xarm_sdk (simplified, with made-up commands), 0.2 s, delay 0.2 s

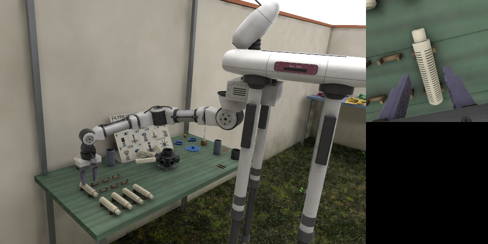R 804 305 71, 0 0 -100, 30 96 0, 47. Base. Camera -104 1204 744, 42 -87 -28, -89 -45 6
arm.set_servo_cartesian([804.0, 304.6, 70.9, -179.9, -0.1, 162.8])
arm.set_gripper_position(362)
base.move(0.0, 0.0, 0.0)

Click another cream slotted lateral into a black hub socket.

arm.set_servo_cartesian([803.8, 303.9, 66.5, -180.0, -0.1, 162.9])
base.move(-0.1, 0.0, 0.0)
